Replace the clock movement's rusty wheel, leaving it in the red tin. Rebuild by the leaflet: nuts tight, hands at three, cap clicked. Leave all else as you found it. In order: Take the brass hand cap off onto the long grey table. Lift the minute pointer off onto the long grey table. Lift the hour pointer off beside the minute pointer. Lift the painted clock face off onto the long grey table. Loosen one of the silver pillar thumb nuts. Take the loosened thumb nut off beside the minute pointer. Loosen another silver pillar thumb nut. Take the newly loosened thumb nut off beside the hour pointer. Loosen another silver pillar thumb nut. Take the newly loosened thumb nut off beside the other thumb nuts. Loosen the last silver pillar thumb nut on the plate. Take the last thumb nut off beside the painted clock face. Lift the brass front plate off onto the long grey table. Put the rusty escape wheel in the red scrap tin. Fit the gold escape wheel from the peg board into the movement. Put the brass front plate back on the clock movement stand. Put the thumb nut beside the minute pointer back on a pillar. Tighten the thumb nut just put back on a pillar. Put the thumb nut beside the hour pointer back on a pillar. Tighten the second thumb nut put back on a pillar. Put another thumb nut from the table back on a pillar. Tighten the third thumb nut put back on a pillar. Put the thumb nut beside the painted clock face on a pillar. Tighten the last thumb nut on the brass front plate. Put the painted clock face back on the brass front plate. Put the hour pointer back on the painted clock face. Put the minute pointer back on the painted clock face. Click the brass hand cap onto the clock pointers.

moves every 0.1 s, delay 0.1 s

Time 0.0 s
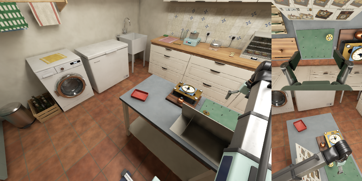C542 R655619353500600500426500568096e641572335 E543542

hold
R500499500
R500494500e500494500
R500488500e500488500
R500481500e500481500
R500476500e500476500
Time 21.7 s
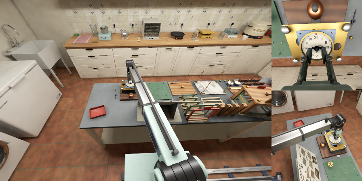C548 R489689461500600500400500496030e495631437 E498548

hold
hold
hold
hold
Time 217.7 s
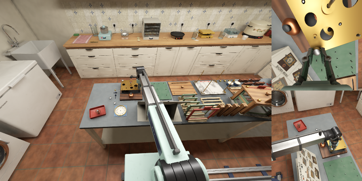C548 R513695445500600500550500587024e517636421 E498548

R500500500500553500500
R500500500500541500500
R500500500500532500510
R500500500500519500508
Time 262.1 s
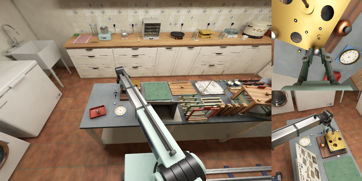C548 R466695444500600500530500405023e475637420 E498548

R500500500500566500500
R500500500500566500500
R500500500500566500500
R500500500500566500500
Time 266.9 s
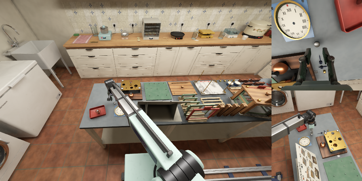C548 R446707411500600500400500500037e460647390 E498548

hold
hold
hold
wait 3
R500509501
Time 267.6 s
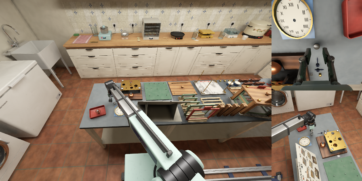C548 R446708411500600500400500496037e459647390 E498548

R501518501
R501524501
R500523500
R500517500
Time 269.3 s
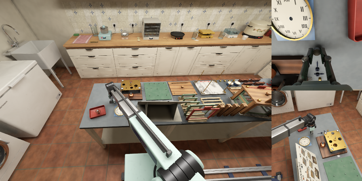C548 R447710411500600500401500488024e460649390 E498548

R505433505500456500500
R512432512500448500500
R524441524500443500500
R535453536499440500500
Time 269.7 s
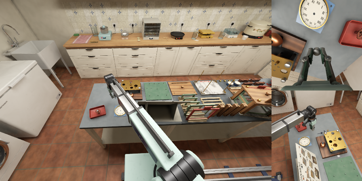C548 R450687415500600500424500435024e463629393 E498548

R544471546499442500500
R549485552500446500500
R552495554501450500500
R553499554501452500500
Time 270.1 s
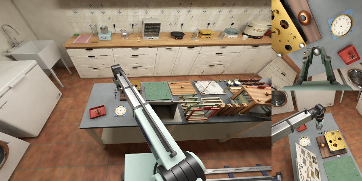C548 R467679432499600500482499402024e477622409 E498548

R553500554501453499500
R553500554500453499500
R552500554500453499500
R552500554500453500500
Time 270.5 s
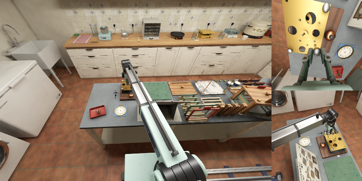C548 R483679449500600500532500405024e489622423 E498548

R552502554501454500500
R552505553501455500500
R548514549501452500500
R541524542500450500500
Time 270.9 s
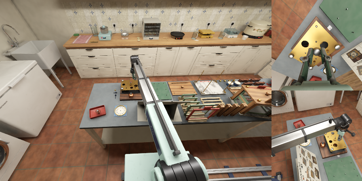C548 R504681470500600500583500444024e509624446 E498548

R528529529500454500500
R516528516500463500500
R506519506501478500500
R502509502501490500500
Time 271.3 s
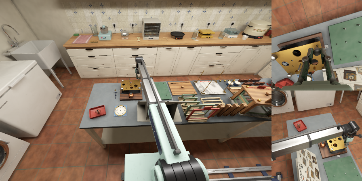C548 R511691478500600500599500488024e515633453 E498548

hold
hold
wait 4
R500502500
R500505499
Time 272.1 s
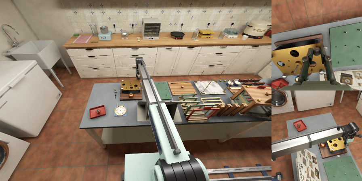C548 R512691478500600500600500490024e515633453 E498548

R500507499
R500508500
R500508500
R500507500
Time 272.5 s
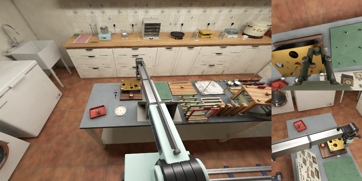C548 R512694478500600500600500490024e515635453 E498548

hold
R500502500
hold
hold
R500501500500525500500
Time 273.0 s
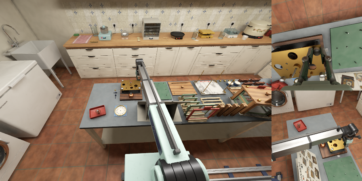C548 R512695478500600500600500490024e515636453 E498548

R500501500500549500500
R500501500500567500500
R500501500500571500500
R500501500500572500500
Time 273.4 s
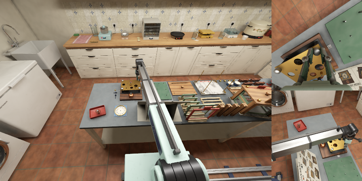C548 R512695478500600500578500437024e515636453 E498548

R500501500500572500500
R500501500500573500500
R501501499500573500500
R501501499500573500500
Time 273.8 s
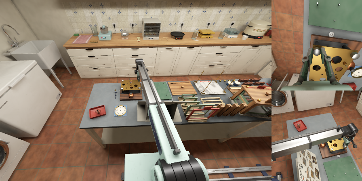C548 R511695478500600500500500400024e515636453 E498548

R501501499500572500500
R501501499500572500500
R500501499500573500500
R500501499500573500500
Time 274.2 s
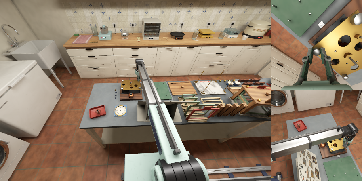C548 R512695478500600500422500437024e515636453 E498548

R500501499500573500500
R500501499500573500500
R500500499500573500500
R500500499500572500500
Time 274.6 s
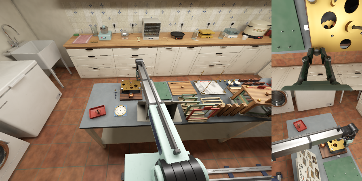C548 R512695478500600500402500522024e515636453 E498548

R500500499500572500500
R500500499500573500500
R500500499500573500500
R500500499500573500500
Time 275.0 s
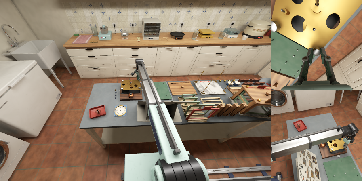C548 R512695478500600500456500590024e515636453 E498548

R500500499500572500500
R500500499500572500500
R500500499500571500500
R500500499500564500500
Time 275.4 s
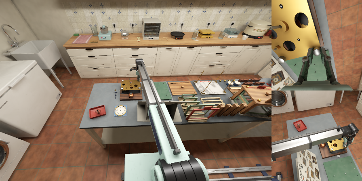C548 R512695478500600500541500591024e515637453 E498548

R500500499500554500500
R500500500500541500500
R500500500500531500510
R500500500500519500508
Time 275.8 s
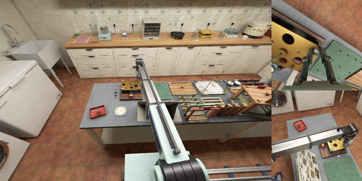C548 R512695478500600500587500549024e515637453 E498548

hold
hold
R500500500500496500500
R500500500500475500500
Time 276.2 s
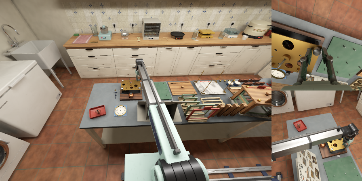C548 R512695478500600500593500538032e515637453 E498548

R500500500500452500500
R500500500500435500500
R500500500500429500500
R500500500500428500500
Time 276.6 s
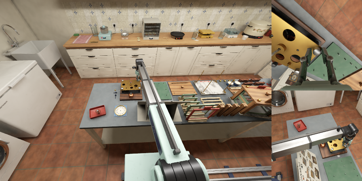C548 R512695478500600500556500583032e515637453 E498548

R500500500500428500500
R500500500500427500500
R500500500500427500500
R500500500500427500500
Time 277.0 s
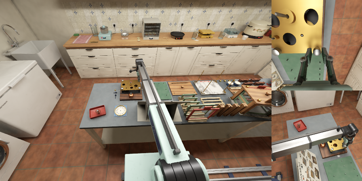C548 R512695478500600500471500596032e515637453 E498548

R500500500500428500500
R500500500500428500500
R500500500500427500500
R500500500500427500500
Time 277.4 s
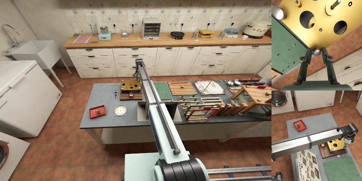C548 R512695478500600500407500538032e515637453 E498548

R500500500500427500500
R500500500500428500500
R500500500500428500500
R500500500500427500500
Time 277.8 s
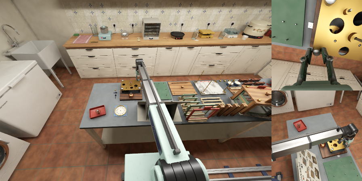C548 R512695478500600500413500451032e515637453 E498548

R500500500500427500500
R500500500500427500500
R500500500500429499500
R500500500500437499500
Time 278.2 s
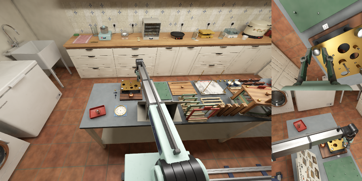C548 R512695478500600500484500401032e515637453 E498548

R500500500500447500500
R500500500500459500500
R500500500500469500468
R500500500500481500500
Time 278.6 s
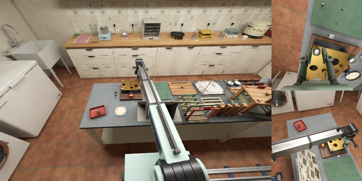C548 R512695478500600500545500411032e515637453 E498548

hold
hold
hold
hold
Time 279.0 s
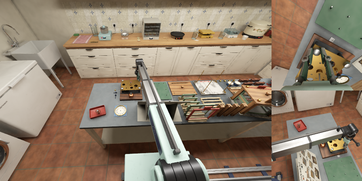C548 R512695478500600500555500417024e515637453 E498548

hold
hold
R500500499500525500500
R500500499500550500500
R500500499500567500500
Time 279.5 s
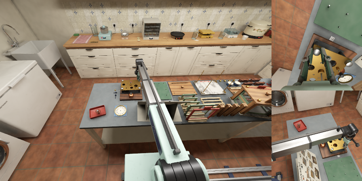C548 R512695478500600500541500409024e515637453 E498548

R500500499500571500500
R500500499500573500500
R500500499500573500500
R500500499500574500500
